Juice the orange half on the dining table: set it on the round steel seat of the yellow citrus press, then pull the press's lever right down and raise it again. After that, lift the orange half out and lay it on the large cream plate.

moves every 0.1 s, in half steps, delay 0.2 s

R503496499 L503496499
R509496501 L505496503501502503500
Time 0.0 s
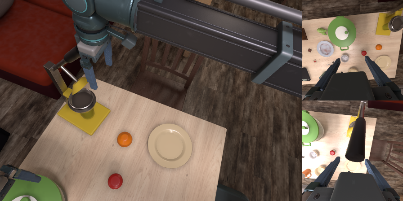C562 R477616326500600500535500594080e502553318 L449616247501600500534500594080e472553238

R519496504500502500500 L511496509501502505500
R538496510500504500500 L524494518505506512500
R556496519500506500500 L539492529506508517500
R575496529500508500500 L550490541509512524500
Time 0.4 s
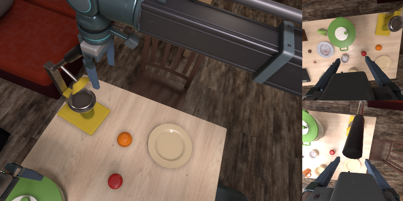C562 R482616328500600500536500593080e505553319 L452616250495600502537500593080e477553239

R586496543500512500500 L557486549512514528500
R585496556500514500500 L559482550514516529500
R582496570500518500500 L561478554515516530500
R579496580502518501500 L561474554516516528500
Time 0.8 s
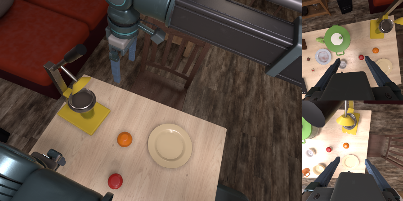C562 R497616336500600500543500590080e521553326 L462614259478597511546500589080e498553241

R577496586502518501500 L561470554516516528500
R576496588500520500500 L562466552518516529500
R575496587500520500500 L562462552519516527500
R575496587501520498500 L562460552520516525500
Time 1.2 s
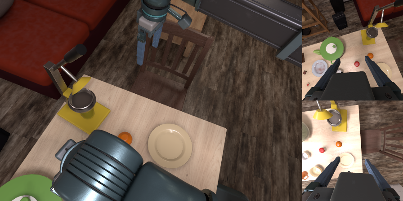C562 R516616357499600500557501582080e536553340 L477608272459587528557501582080e521553241

R575496587501520498500 L561456554520516525500
R575496590500520500500 L564452553520516525500
R575496590500518500500 L564450553521516524500
R575496590501520498500 L566446554523516525500
